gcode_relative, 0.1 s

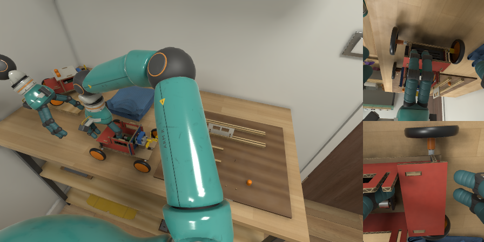R 493 76 76, 0 2 -100, 26 96 2, 65, tips 0 -41 141, 12 40 142, -12 42 143. L 516 192 139, -4 -57 -82, 100 -7 0, 120, tips 0 69 145, 12 -68 146, -12 -68 146. Base. Camera 40 -194 621, 71 -1 -71, 2 -100 3

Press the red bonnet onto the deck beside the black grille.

T1 G91 G1 X0.0 Y0.0 Z0.0 A0.0 B0.0 C0.0 S64.7
T2 G91 G1 X0.0 Y0.0 Z0.0 A0.0 B0.0 C0.0 S119.4
